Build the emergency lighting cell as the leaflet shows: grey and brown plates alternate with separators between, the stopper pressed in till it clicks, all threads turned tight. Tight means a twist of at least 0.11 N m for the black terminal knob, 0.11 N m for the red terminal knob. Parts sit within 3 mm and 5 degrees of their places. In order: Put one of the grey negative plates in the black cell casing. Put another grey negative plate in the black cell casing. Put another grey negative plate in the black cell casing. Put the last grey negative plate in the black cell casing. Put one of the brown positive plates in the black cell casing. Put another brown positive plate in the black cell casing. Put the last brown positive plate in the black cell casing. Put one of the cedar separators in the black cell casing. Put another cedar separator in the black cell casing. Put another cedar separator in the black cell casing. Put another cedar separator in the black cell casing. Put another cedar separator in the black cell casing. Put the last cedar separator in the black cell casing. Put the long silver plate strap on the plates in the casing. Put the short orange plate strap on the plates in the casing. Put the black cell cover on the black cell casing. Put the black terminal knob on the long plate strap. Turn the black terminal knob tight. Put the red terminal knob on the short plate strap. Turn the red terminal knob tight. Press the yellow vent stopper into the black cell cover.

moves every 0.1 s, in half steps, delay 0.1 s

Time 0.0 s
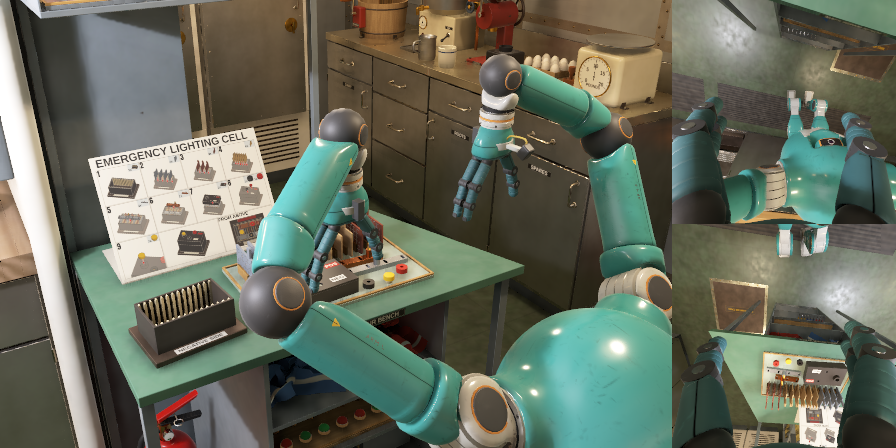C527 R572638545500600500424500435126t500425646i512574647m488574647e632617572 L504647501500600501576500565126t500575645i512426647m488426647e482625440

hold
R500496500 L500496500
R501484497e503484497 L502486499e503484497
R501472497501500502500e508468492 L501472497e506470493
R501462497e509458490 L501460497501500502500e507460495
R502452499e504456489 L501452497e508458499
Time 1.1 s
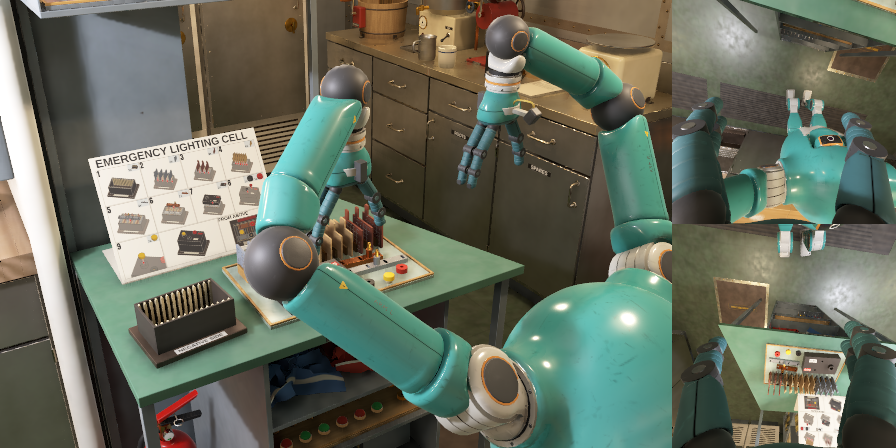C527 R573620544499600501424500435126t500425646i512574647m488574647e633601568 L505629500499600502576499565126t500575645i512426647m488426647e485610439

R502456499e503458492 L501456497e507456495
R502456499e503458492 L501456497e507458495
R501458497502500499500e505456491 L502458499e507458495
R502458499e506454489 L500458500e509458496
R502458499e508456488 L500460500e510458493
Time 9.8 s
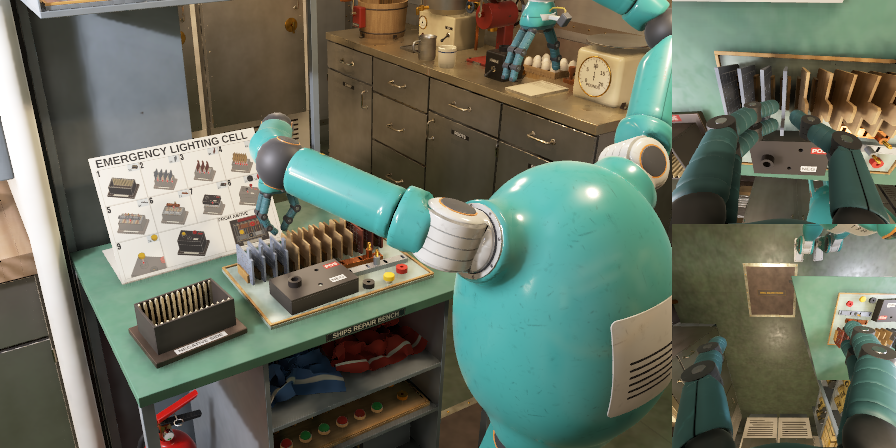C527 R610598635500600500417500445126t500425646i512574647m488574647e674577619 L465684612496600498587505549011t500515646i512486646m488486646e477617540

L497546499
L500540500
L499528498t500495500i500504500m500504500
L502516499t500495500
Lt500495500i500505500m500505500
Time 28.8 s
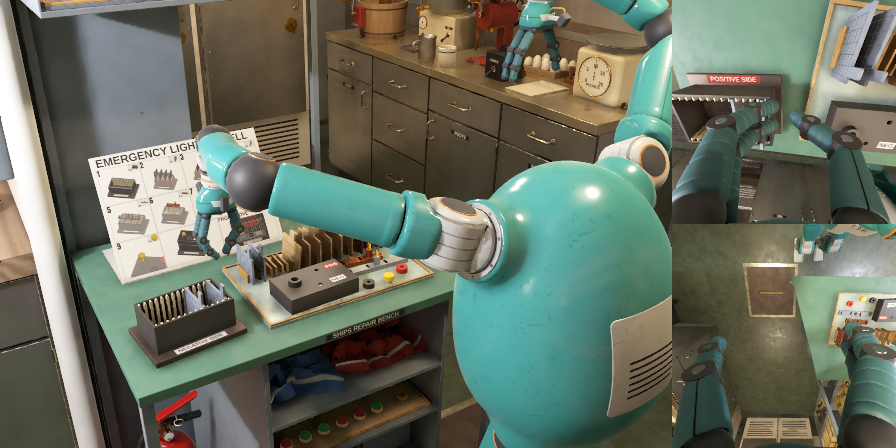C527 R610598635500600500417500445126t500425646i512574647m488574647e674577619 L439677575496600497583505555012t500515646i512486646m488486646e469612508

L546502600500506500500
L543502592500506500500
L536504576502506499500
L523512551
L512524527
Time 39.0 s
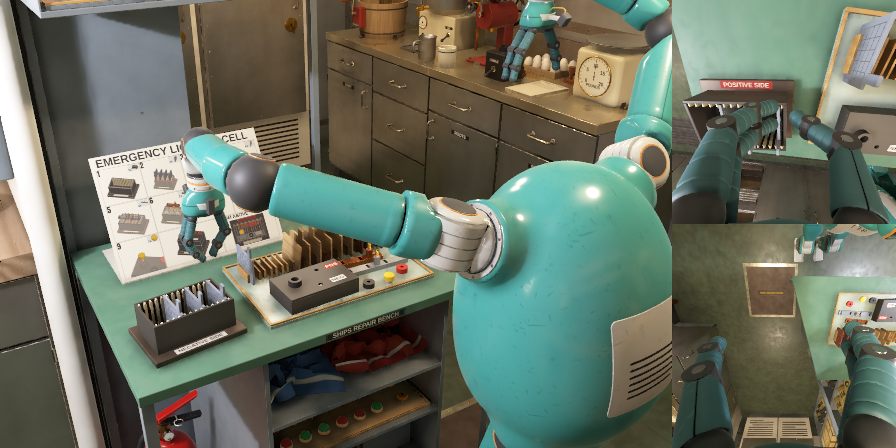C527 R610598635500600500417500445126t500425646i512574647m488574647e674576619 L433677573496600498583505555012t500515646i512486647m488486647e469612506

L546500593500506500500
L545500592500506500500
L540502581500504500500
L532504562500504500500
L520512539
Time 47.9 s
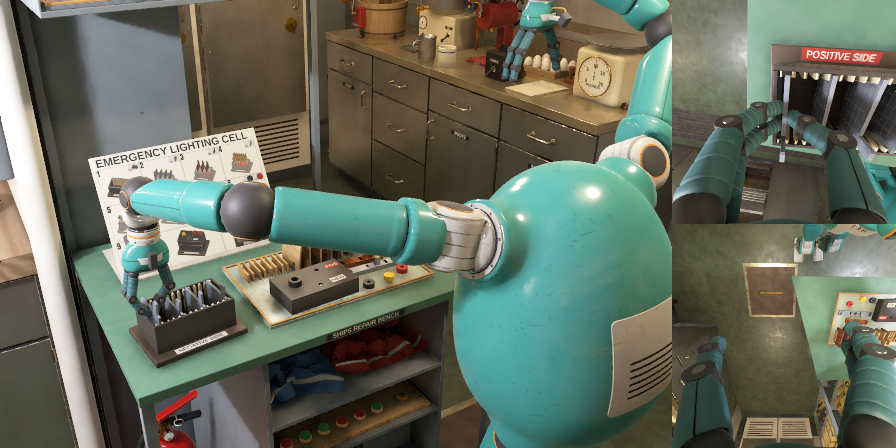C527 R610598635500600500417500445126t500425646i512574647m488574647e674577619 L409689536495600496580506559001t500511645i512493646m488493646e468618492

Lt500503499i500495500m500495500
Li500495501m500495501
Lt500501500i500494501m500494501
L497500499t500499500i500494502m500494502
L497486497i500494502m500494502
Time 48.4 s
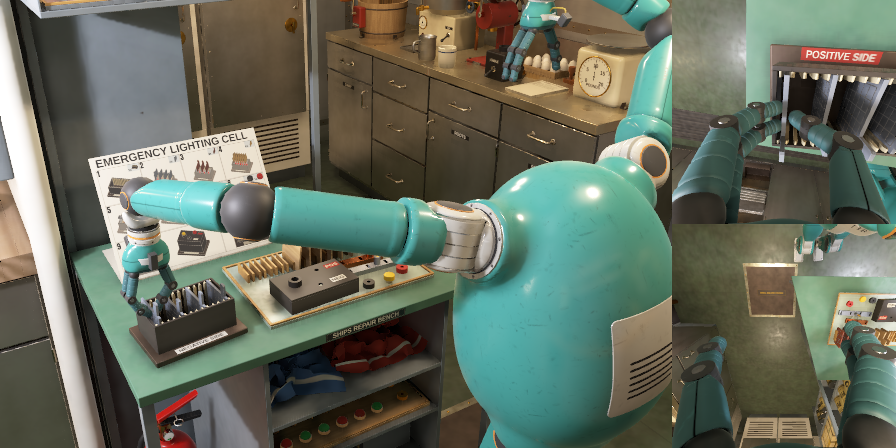C527 R610598635500600500417500445126t500425646i512574647m488574647e674577619 L409689536495600496580506559006t500514644i512491644m488491645e468618492

L500468500i500494502m500494502
L511450510t500500501i500497501m500497501
L527442525t500501501i500500501m500499500
L549456546500502500500t500502501i500501500m500501500
L568480564e505478507
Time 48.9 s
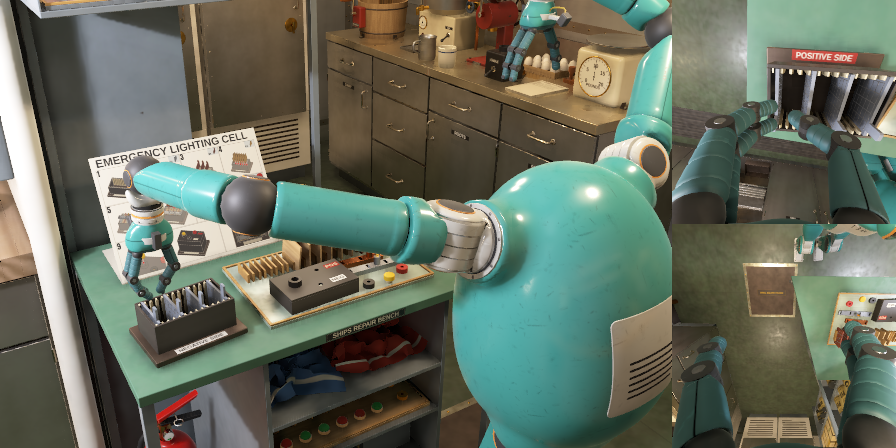C527 R610598634500600500417500444126t500425646i512574647m488574647e674576619 L413678539495600497580506559011t500514645i512485647m488485647e469614491

L576494573499502498500
L580498576
L581502575499504498500
L581500575502504499500
L580500578
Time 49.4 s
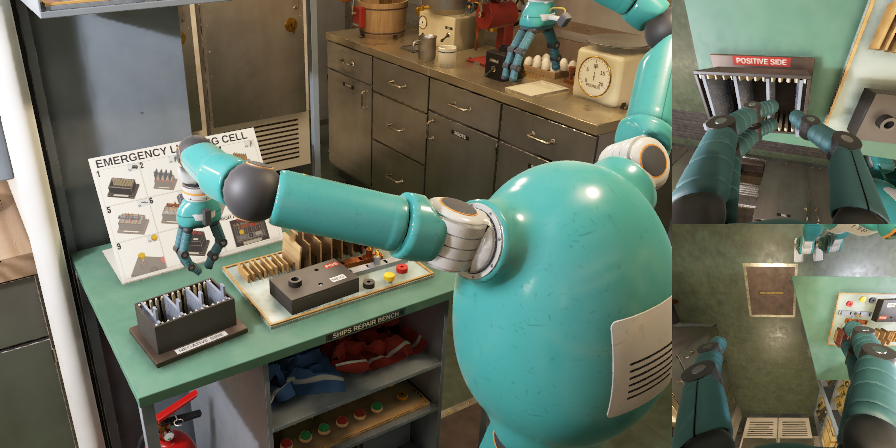C527 R610598635500600500417500445126t500425646i512574647m488574647e674576619 L434677559495600496582506557012t500515645i512486647m488486647e470611495

L580500576500502500500
L580500576499502498500e503488556
L581500575501502497500
L581502575
L580498576502504499500
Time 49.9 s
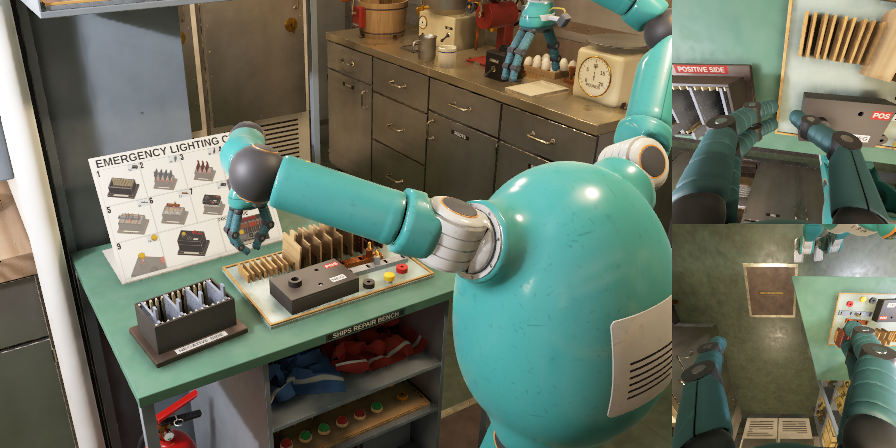C527 R610598635500600500417500445126t500425646i512574647m488574647e674577619 L456677580496600497583505556012t500515645i512486647m488486647e470609508

L580500576
L580502576500502500500e521494576
L580502576500502500500e525492576
L581500575e530496577
L581504574499502498500e530504578
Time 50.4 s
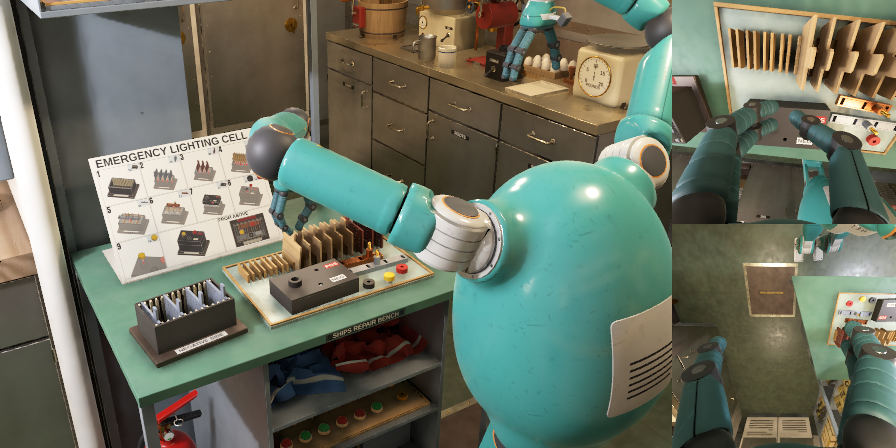C527 R610598635500600500417500444126t500425646i512574647m488574647e674576619 L477677601495600497584505553012t500515645i512486647m488486647e475607528

L580498576502504499500e538502577
L580502576e544506579
L580496578502502499500e551504576
L581504575500502500500
L580500576
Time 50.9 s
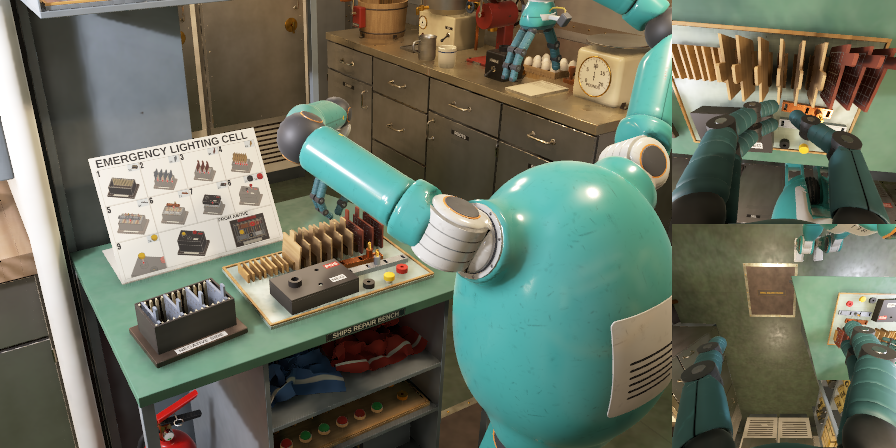C527 R610598635500600500417500445126t500425646i512574647m488574647e674576619 L499677622496600497586505552012t500515645i512486647m488486647e486608550

L580500576502504499500
L578500573
L565504559
L549506546
L527516527
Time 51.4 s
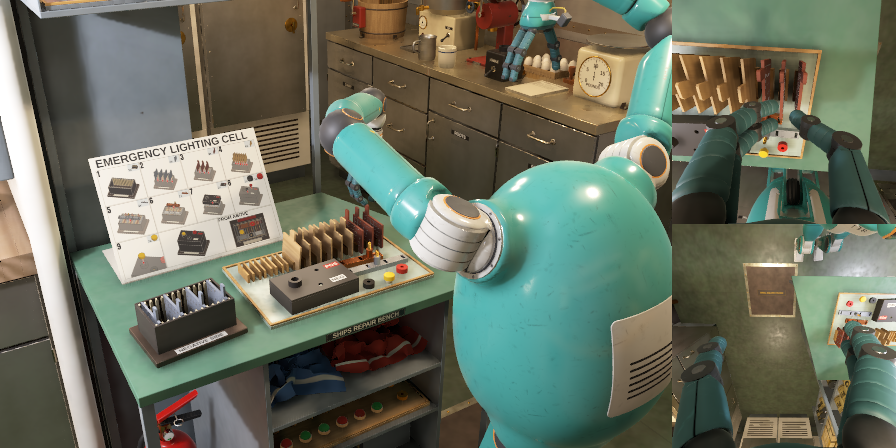C527 R610598635500600500417500445126t500425646i512574647m488574647e674576619 L519677641496600497587505550012t500515645i512486647m488486647e504613569

L512522512
L502520504
L500512500500502500500
L500506500
hold
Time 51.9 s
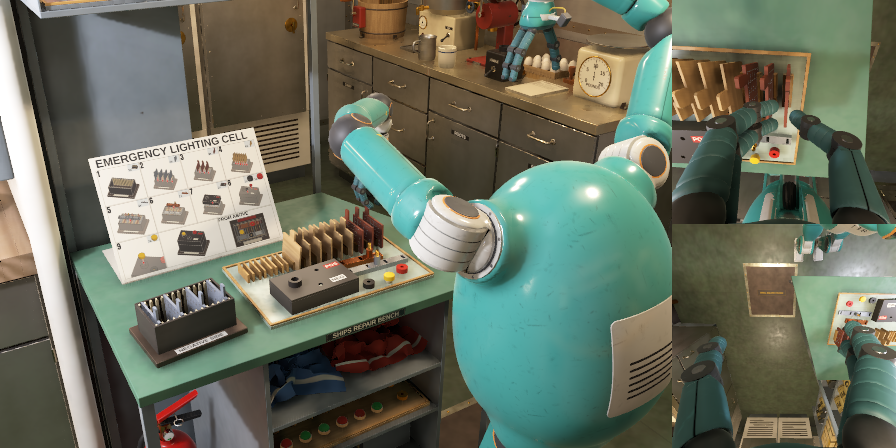C527 R610598635500600500417500444126t500425646i512574647m488574647e674576619 L522681643496600497587505549012t500515645i512486647m488486647e509617572

hold
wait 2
L503510503
L505524507500498500500
L502540505
L501546502
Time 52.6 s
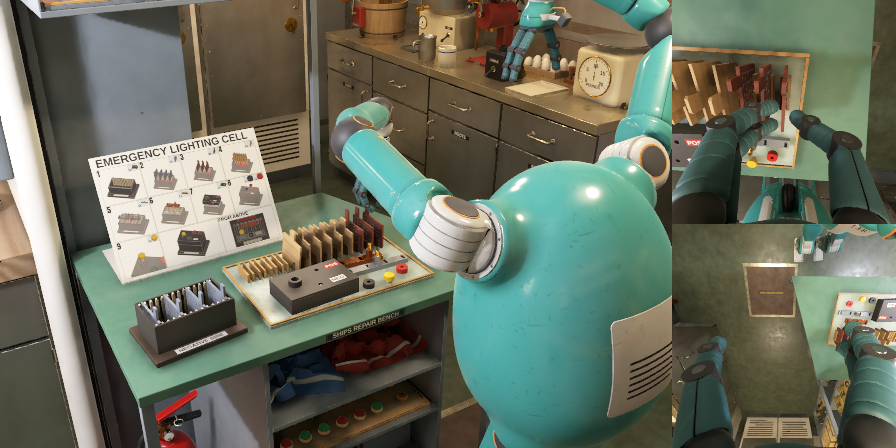C527 R610598635500600500417500445126t500425646i512574647m488574647e674576619 L522685644496600497587505550012t500515645i512486647m488486647e510618573

L500540500
L500528500t500496500i500504500m500504500
L500516500t500495500i500505500m500505500
Lt500495500m500505500
Lt500495500i500505500m500505500
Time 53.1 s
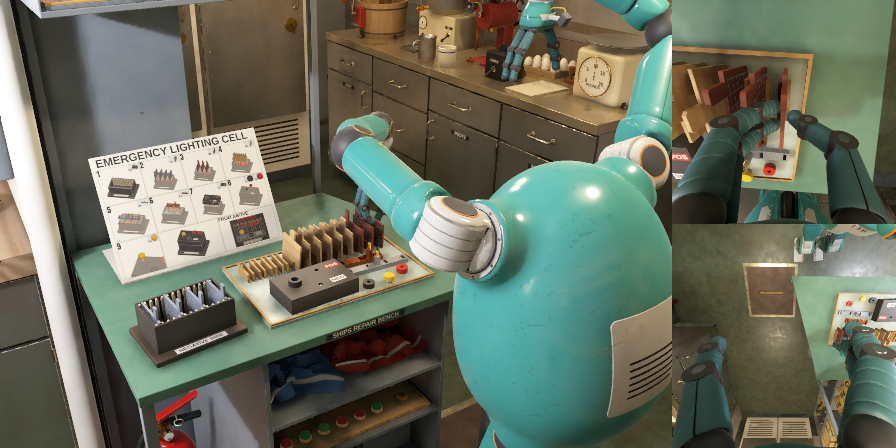C527 R610598635500600500417500445126t500425646i512574647m488574647e674576619 L522693644496600497587505550005t500511646i512489647m488489647e510623574

L500500500t500497500i500505500m500505500
Lt500496498i500503499m500503499
Lt500488494i500508496m500509496
Lt500481489i500514492m500514492
Lt500479488i500515492m500516492
L500492500i500516493m500516492
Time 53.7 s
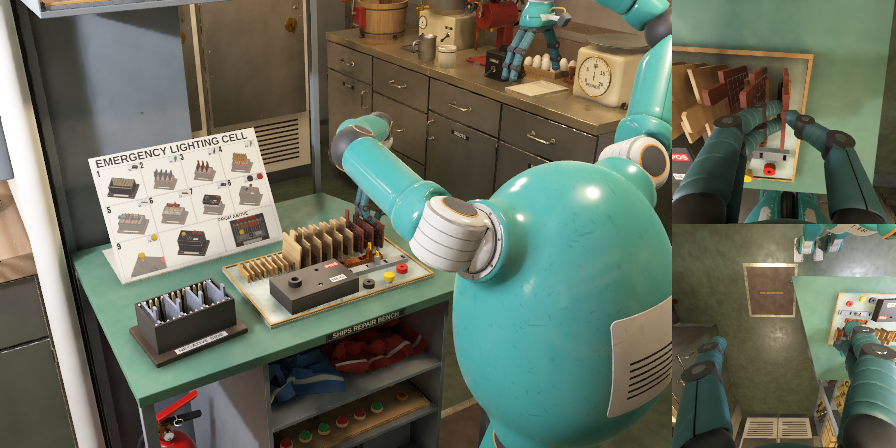C527 R610598635500600500417500445126t500425646i512574647m488574647e674576619 L522693644496600497587505550000t500509645i512492646m488492647e510623574

L500484500t500480489
L501478502
L500478500
L500484500
L500492500
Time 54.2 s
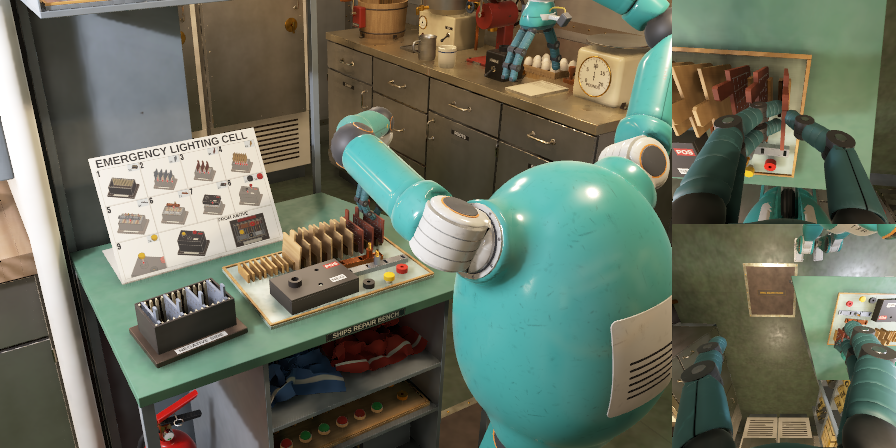C527 R610598635500600500417500444126t500425646i512574647m488574647e674576619 L522689644496600497587505550000t500508645i512492646m488492646e510621574

hold
hold
L500482500
L500462500
L501432502
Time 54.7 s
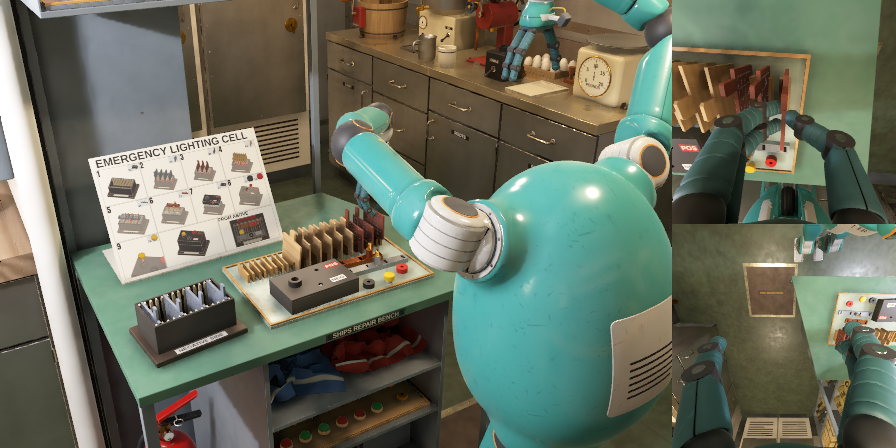C527 R610598635500600500417500445126t500425646i512574647m488574647e674576619 L522686644496600497587505550000t500508645i512492647m488492646e510620574

L499412498
L490410491
L478426479e485454476
L457454458501498502500e453456457
L439478437503496501500e426466437
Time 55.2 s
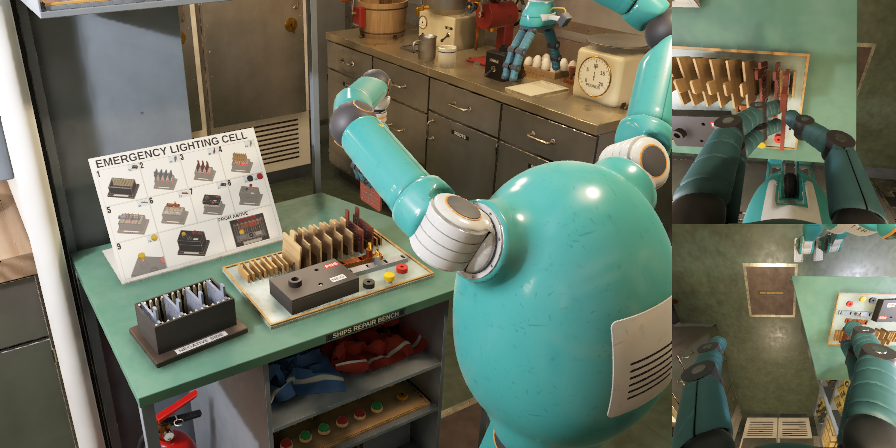C527 R610598635500600500417500445126t500425646i512574647m488574647e674576619 L519666641496600498587505550000t500508645i512492647m488492646e509610570

L427494425e417476425
L423496420503498501500e423480420
L423504420e429488418
L424496422503498501500
L423500420501496502500
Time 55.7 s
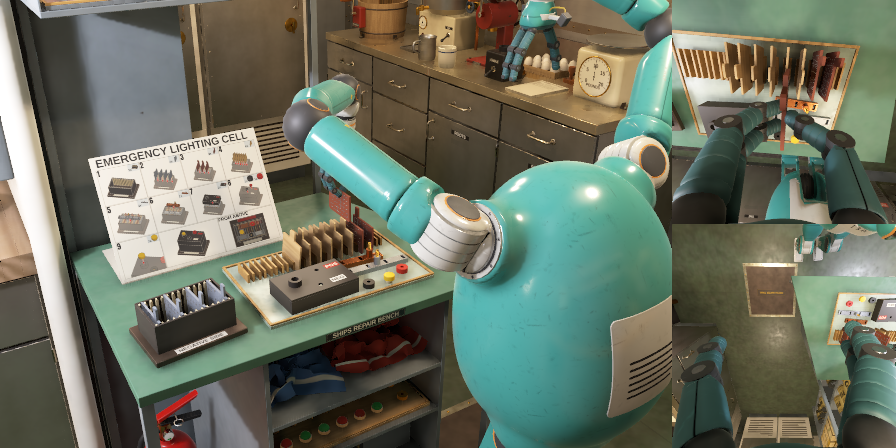C527 R610598635500600500417500444126t500425646i512574647m488574647e674577619 L499664621495600501585504552000t500508645i512492647m488492646e489603550

L423496420501496502500
L423498420
L423500420501498502500
L424500422501496502500e473500414
L424498422503496501500e480500415
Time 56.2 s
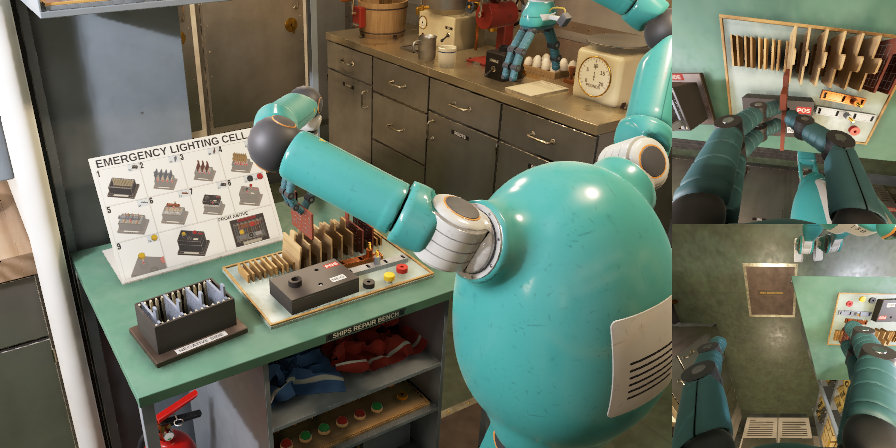C527 R610598635500600500417500444126t500425646i512574647m488574647e674577619 L478665599493600502584504555000t500508645i512492647m488492646e476603526

L424496422t500481490i500516492e484502415
L423498420501498502500
L423502420501496502500
L424498422
L424498422501498502500
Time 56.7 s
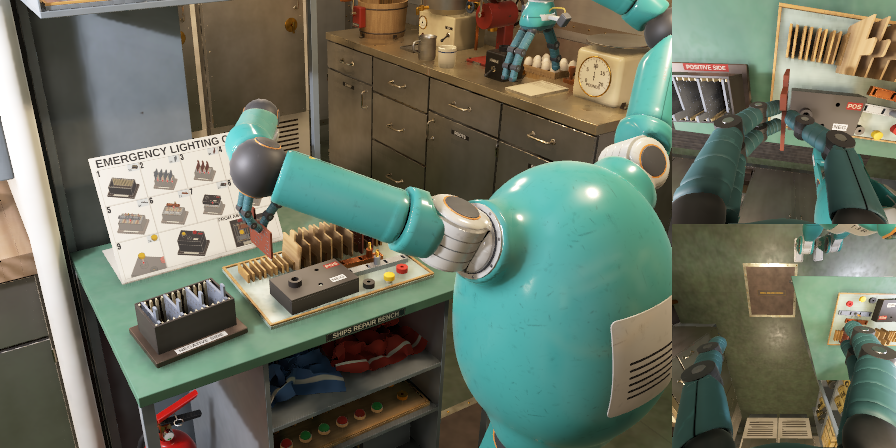C527 R610598635500600500417500445126t500425646i512574647m488574647e674577619 L457665577492600504582504557000t500508645i512492646m488492646e471604503

L424496422501498502500
L424498422501496502500
L428500427503496503500
L446506443
L466510463
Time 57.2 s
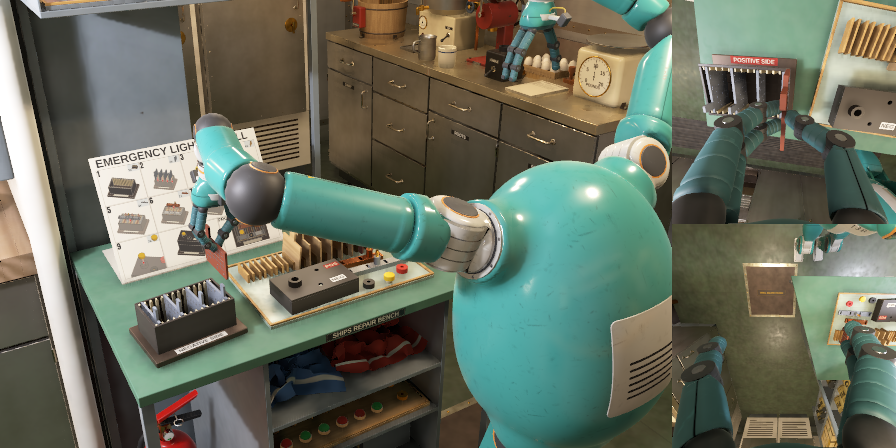C527 R610598635500600500417500444126t500425646i512574647m488574647e674576619 L437665557491599506580504560000t500508645i512492646m488492646e472608486

L480524480
L489532490
L497526497
L500512500
L502504499
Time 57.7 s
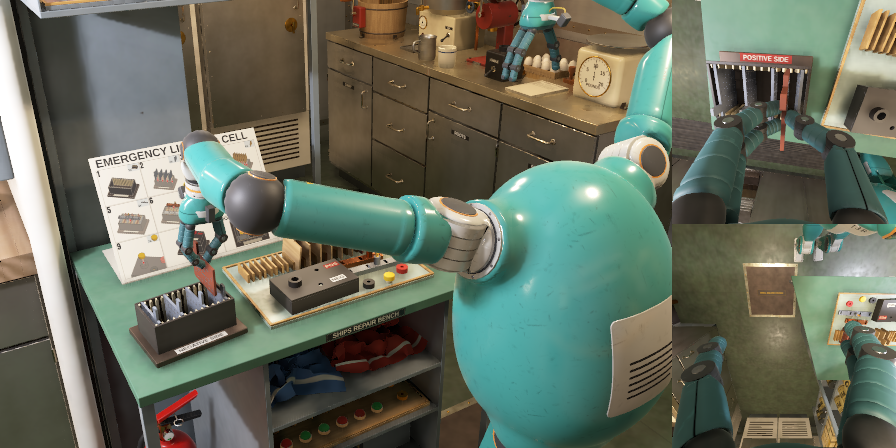C527 R610598635500600500417500445126t500425646i512574647m488574647e674577619 L433671553490599506580504559000t500508645i512492646m488492646e472610483

hold
L500500500
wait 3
L500504500501498502500
L500510500500498504500
L499516498500500504500
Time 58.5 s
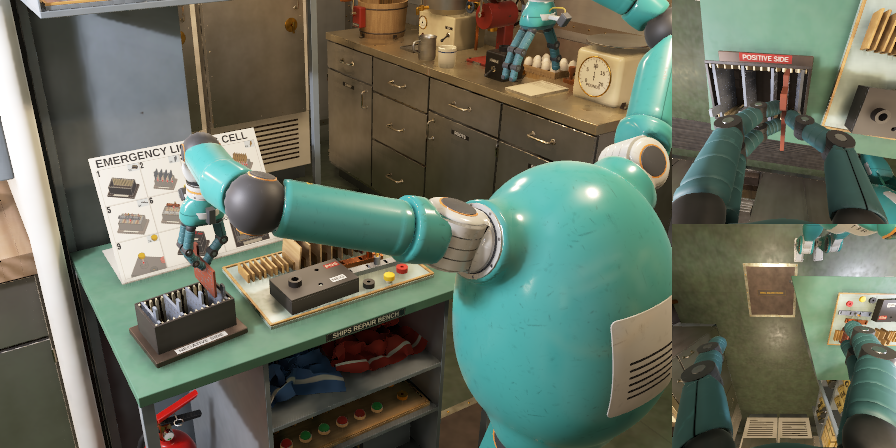C527 R610598635500600500417500445126t500425646i512574647m488574647e674576619 L433672552490599506580505560000t500508645i512492646m488492646e472610483

L502516499i500517491e499496498
L503514497
L504514498
L500520500497500497500
L496524506492500492500
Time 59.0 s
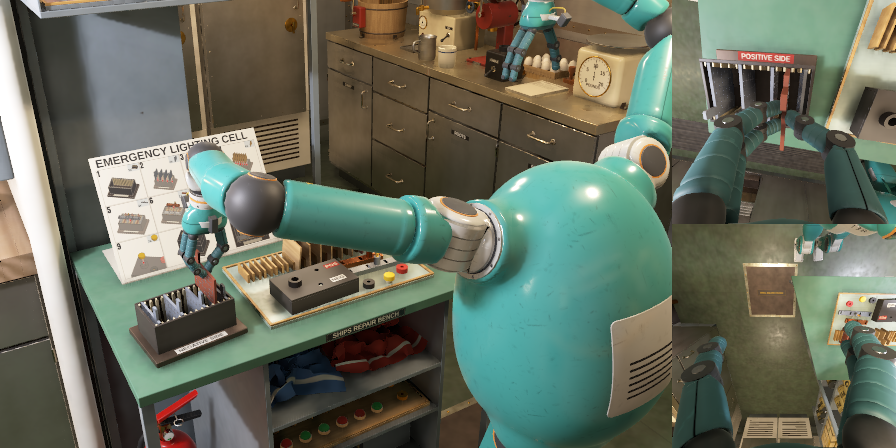C527 R610598635500600500417500445126t500425646i512574647m488574647e674576619 L434677552488599506580506560000t500508645i512492646m488492646e472610482

L495534509490500491500
L495542509488500492500
L495544504
L498542501
L500528500500500500500
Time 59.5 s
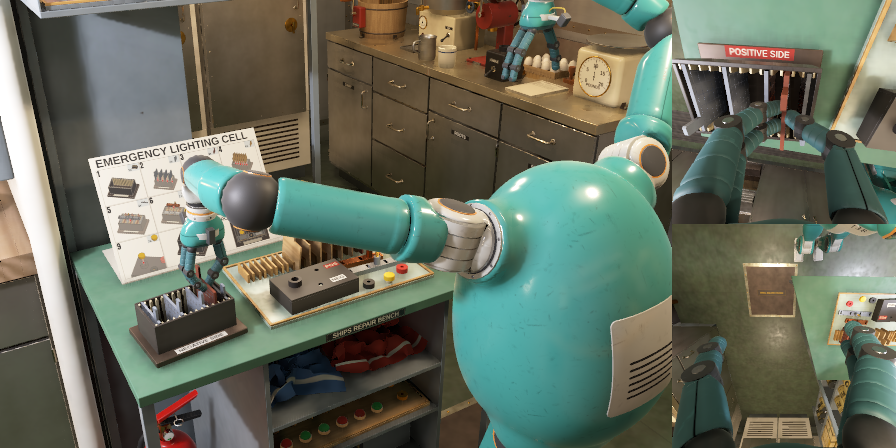C527 R610598635500600500417500445126t500425646i512574647m488574647e674577619 L433686554494600498580506559000t500508645i512492646m488492646e470613491

L500514500
L500504500
hold
hold
L500500500t500486493i500513494m500512495
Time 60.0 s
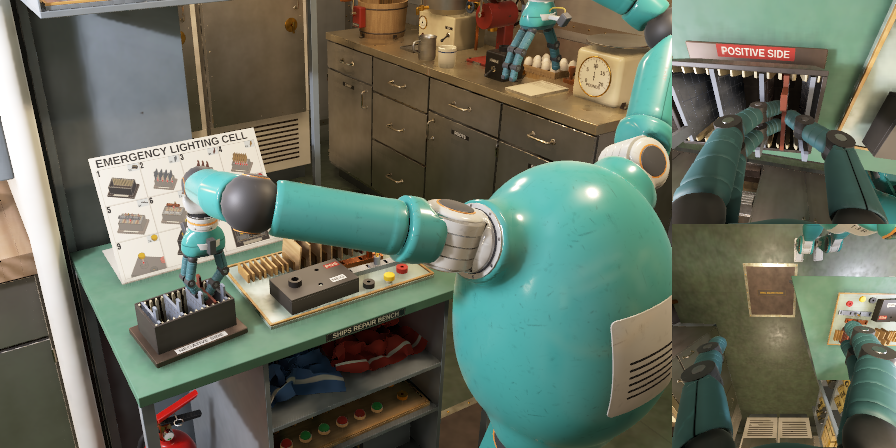C527 R610598635500600500417500445126t500425646i512574647m488574647e674576619 L433691554494600497580506559000t500508645i512492646m488492646e469614491

Lt500495498i500504498m500504498
Lt500501500i500499500m500499500
L500498500t500502500i500498500m500498500
Lt500503500i500497500m500497500
Lt500503500i500496500m500496500
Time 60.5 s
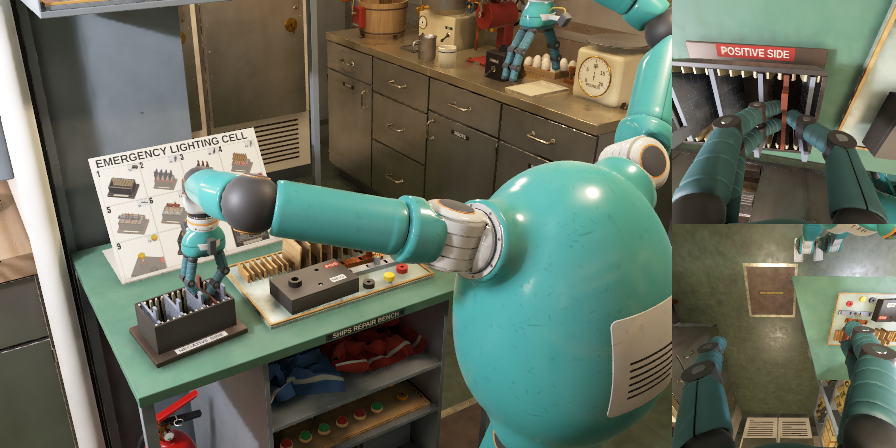C527 R610598635500600500417500445126t500425646i512574647m488574647e674576619 L433691554494600497580506559002t500510645i512491647m488491646e469614491

Lt500503500i500496500m500496500
Lt500503500i500496500m500495500
Lt500504500i500496500
Li500496501m500495501
L500500500i500496501
L500486500t500504501
L501468502t500504501
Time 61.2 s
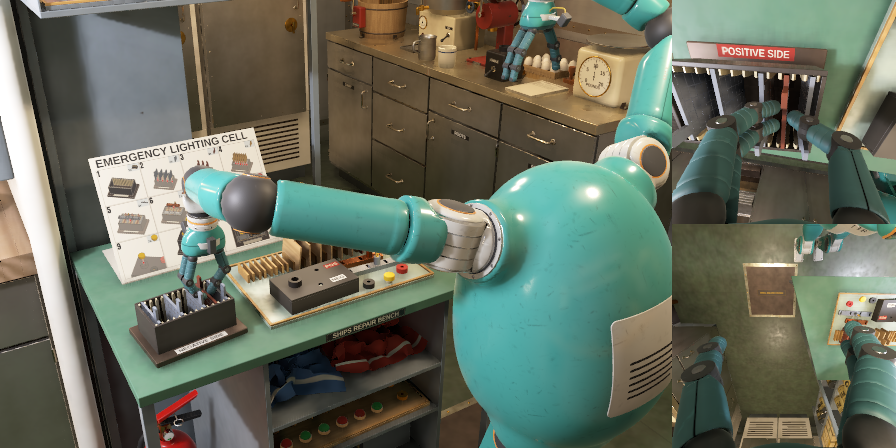C527 R610598635500600500417500445126t500425646i512574647m488574647e674576619 L433690554494600497580506559007t500512644i512488645m488488645e469614491

L509446511t500502501i500499501m500499501
L524436524t500500501i500501500m500501500e506476508
L545450548500502500500i500501500
L565474568t500499500
L573494577499504498500
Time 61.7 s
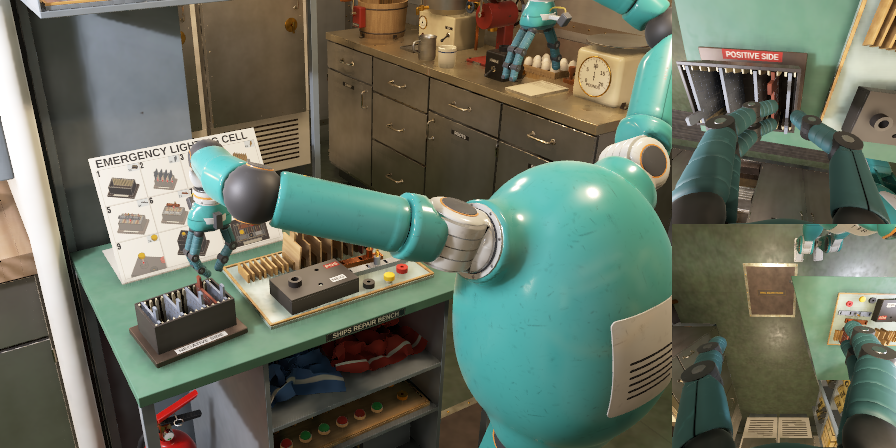C527 R610598634500600500417500444126t500425646i512574647m488574647e674576618 L438678559494600498580506559013t500516646i512485647m488485647e470610493

L575498581
L577500580499502498500e503490566
L579500581500504500500e507488569
L579500581500504500500e510492572
L577502580e512498576
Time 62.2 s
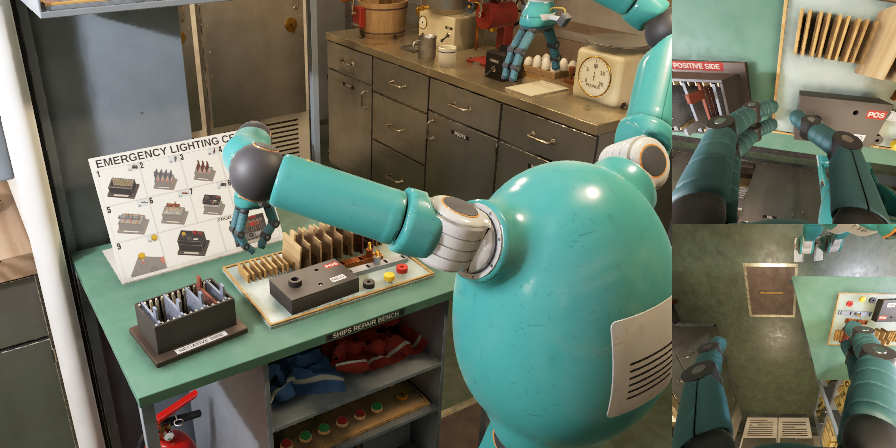C527 R610598635500600500417500444126t500425646i512574647m488574647e674576619 L458677581494600498582506557012t500515645i512486647m488485647e470608509

L575498581501502497500e518494575
L577502580501504497500
L577498580502504499500
L577500580500504500500
L577500580
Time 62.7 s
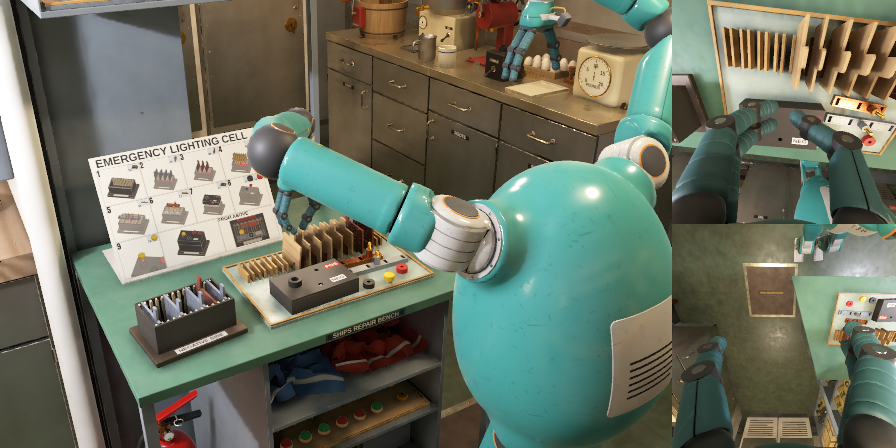C527 R610598635500600500417500444126t500425646i512574647m488574647e674576619 L480677603495600498584505554012t500515645i512486647m488485647e476607531

L578500582502502499500
L577500580502504499500e553504581
L577500580e560506581
L577500580500504500500e565512578
L573506577e568520575
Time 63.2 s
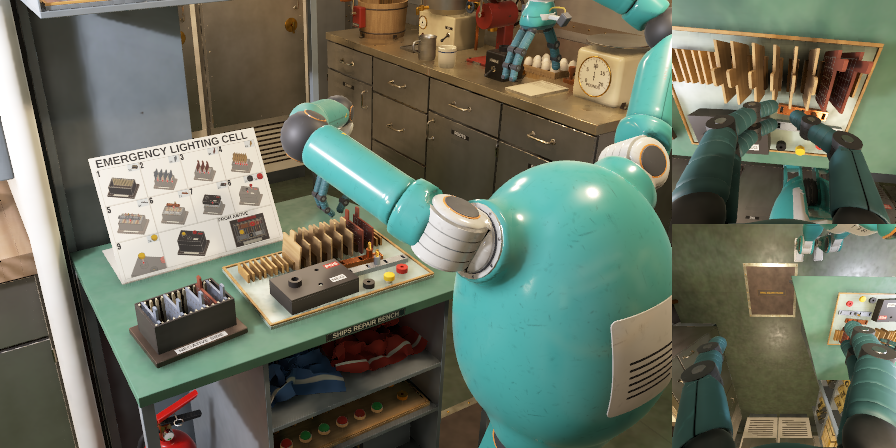C527 R610598634500600500417500444126t500425646i512574647m488574647e674576618 L500676625496600498585505552012t500515645i512486647m488485647e489609554

L561500565502502499500e563516559
L548504549502502499500e552516543
L527514527
L512528512
L502520505
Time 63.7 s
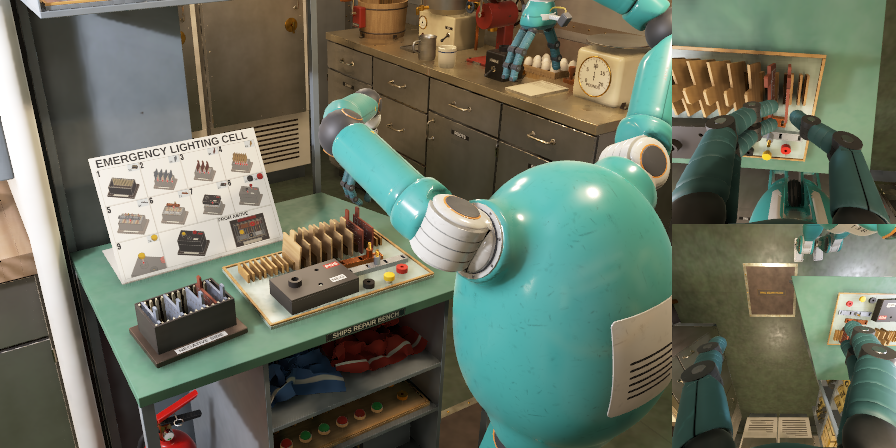C527 R610598635500600500417500444126t500425646i512574647m488574647e674576619 L515678640496600497587505550012t500515645i512486647m488485646e504614569

L500512500
L499506498
hold
hold
hold
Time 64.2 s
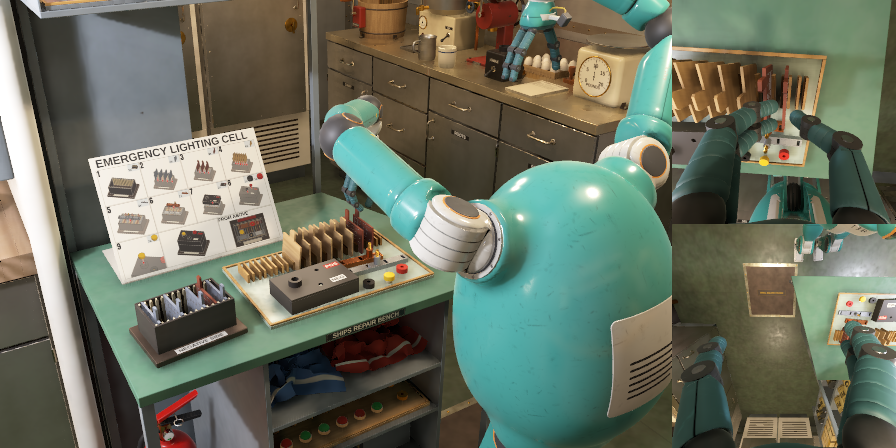C527 R610598635500600500417500444126t500425646i512574647m488574647e674576619 L516682641496600498586504550012t500515645i512486647m488485646e504615569

hold
L503510501
L503522501
L503538501
L503548501
L500542500
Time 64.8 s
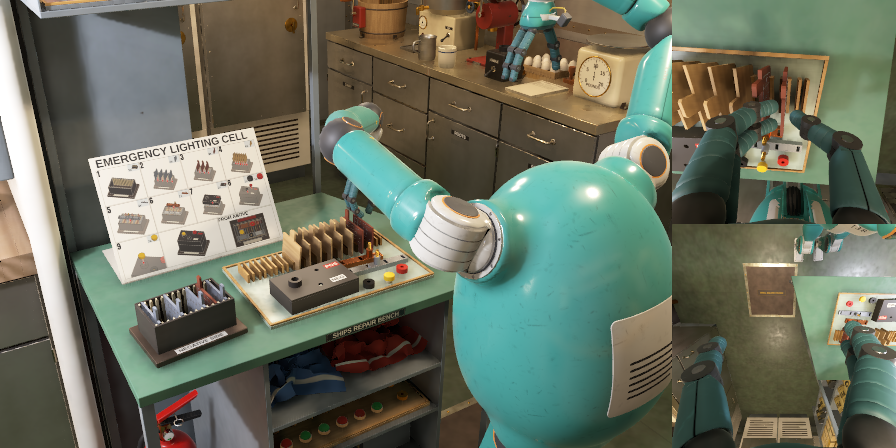C527 R610598635500600500417500445126t500425646i512574647m488574647e674576619 L516688641496600498586504550012t500515645i512486647m488485646e504618570

L500526500t500496500i500504500m500504500
L500514500t500495500i500505500m500505500
L500508500i500505500
Lt500495500i500505500m500505500
Lt500495500i500505500m500505500
